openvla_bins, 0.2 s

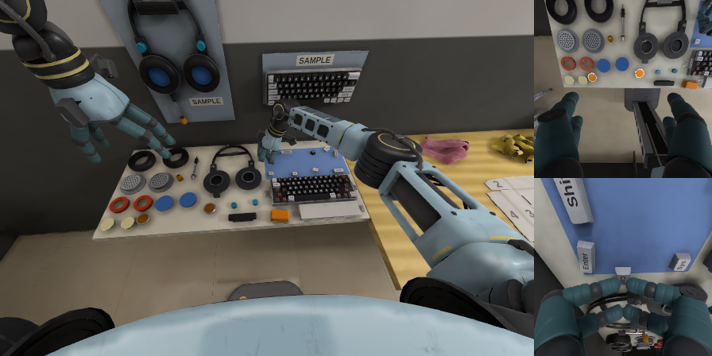R -19 -84 706, -35 54 76, 4 82 -57, 5, tips 19 -10 109, 19 11 109, -19 7 108, -19 -7 108. L -265 -59 352, 0 57 82, 100 -6 5, 112, tips 19 66 131, 19 -66 131, -19 -66 131, -19 66 131. Camera 557, 0 -57 -82

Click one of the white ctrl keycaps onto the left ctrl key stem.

129 130 124 126 121 118 0 128 128 128 128 128 128 128 127 128 128 129 128 128 128 128 128 128 128 255 128 128 128 128 128 128 128 128 128 128 128 128
